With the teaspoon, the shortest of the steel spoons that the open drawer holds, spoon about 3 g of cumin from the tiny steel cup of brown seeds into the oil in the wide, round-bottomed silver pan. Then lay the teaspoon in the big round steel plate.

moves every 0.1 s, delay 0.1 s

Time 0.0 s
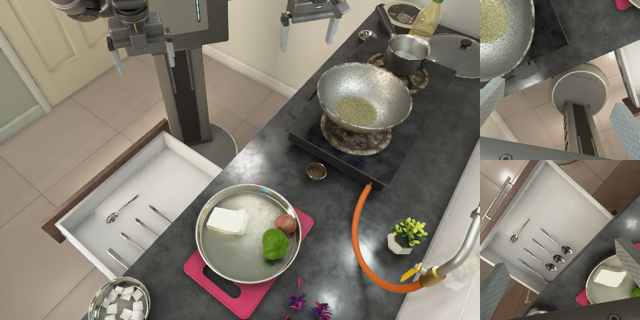C556 R445641410500600500597500526110e385574426 L543635425500600500403500474110e551568488

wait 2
R500501498500498500500
R499504494500495499500
R499507490500492499500
R498510486500489498500e495510489
R497513482499485498500e494513486
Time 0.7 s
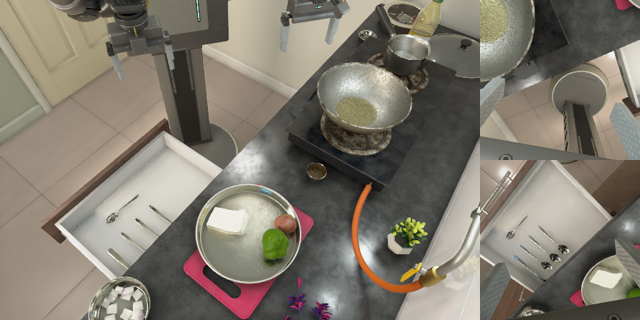C556 R445644407501600500594499535110e384576424 L543635425500600500403500474110e552568488

R496517478499482497500e492517484
R495521475498479497500e491518484
R493524472498477497500e490521482
R492527469497474497500e489523481
R489530467497473498500e488526480
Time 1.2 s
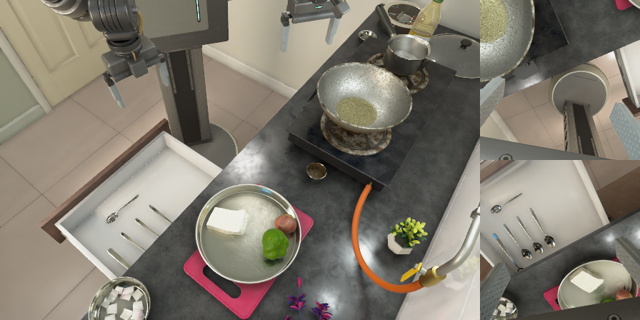C556 R442654395506600499576496565110e379585416 L543635425500600500403500474110e552568488

R487535466496471498500e486529480
R484538465495469499500e485531480
R482541466494468499500e484533481
R479544466494467500500e483535482
R476546468494468502500e483536484
